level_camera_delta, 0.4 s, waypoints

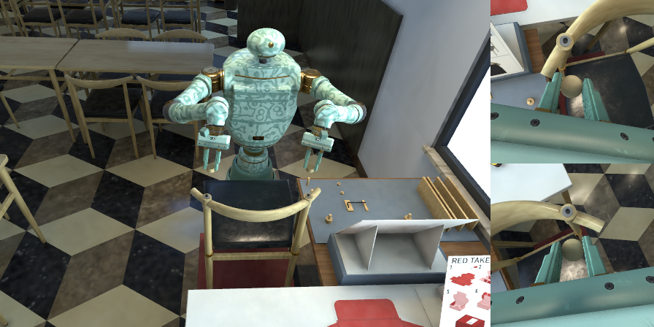R -86 831 959, -9 87 -48, -98 0 18, 30. L 290 839 990, -19 86 -47, -93 0 36, 30. Base. Camera 1976, 3 65 76, 100 -5 0

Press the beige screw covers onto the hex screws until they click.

R494528466499499500490 L497514456500475500490 B500500500
